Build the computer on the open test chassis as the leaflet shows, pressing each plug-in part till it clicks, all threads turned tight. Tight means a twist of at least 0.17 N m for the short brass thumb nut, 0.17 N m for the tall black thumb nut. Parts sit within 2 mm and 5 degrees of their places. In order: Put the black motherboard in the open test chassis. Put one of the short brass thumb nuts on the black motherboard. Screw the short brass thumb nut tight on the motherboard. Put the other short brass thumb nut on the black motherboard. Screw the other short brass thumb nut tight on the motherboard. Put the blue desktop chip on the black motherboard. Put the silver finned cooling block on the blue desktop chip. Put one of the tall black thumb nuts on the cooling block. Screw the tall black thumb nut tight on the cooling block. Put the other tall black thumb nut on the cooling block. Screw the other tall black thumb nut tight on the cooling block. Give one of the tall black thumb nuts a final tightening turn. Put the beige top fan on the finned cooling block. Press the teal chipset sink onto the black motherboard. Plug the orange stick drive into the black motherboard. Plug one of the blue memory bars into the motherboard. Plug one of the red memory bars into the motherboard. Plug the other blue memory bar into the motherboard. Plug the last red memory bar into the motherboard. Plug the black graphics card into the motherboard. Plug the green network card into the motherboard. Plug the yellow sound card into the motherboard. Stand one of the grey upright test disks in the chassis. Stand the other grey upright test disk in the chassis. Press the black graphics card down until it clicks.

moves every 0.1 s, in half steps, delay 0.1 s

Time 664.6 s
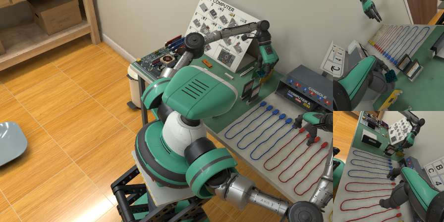C547 R627727436499600500481500598070t515504624i523589625m507589625r490541567l479539560e597714347 L613737539499600499465501594018t515476624i515431625m506455563r490458556l478458551e528703548

hold
hold
B500502501
B499507503
B497514505
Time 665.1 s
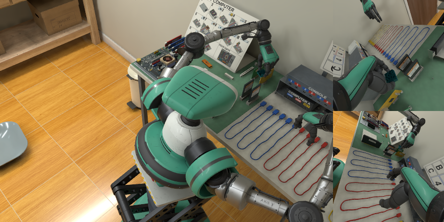C547 R627727437499600500481500598070t515504624i523589625m507589625r490541567l479539560e597714348 L612737540499600499464501593018t515476624i515431625m506455563r490458556l478458551e527703549

B494523508
B493531511
R495496504497500499500 B491538514
B490544516
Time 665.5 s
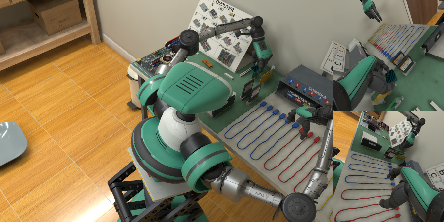C547 R620727448499600500478500598070t515504624i523589625m507589625r490541567l479539560e592714361 L603737551499600499462501593018t515476624i515431625m506455563r490458556l478458551e516703559

R499500503 B488549518
B487554520
B486558522
B485562523
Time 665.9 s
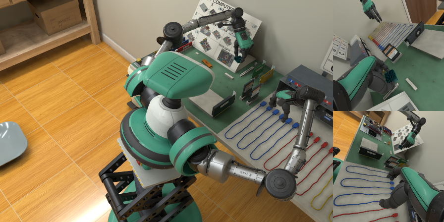C547 R605727472500600499473501596070t515504624i523589625m507589625r490541567l479539560e581714384 L583737573499600499457501590018t515476624i515431625m506455563r490458556l478458551e495703577

B485564524
B485564524
B485563524
B485562523
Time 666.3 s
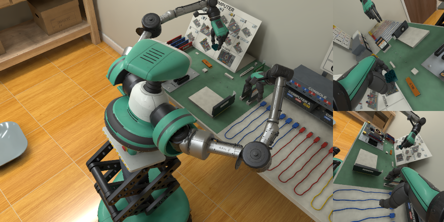C547 R582727504500600499466501594070t515504624i523589625m507589625r490541567l479539560e567714411 L552737603500600498450501587018t515476624i515431625m506455563r490458556l478458551e467703598

B485561522
B486557521
B488552520
B490547518
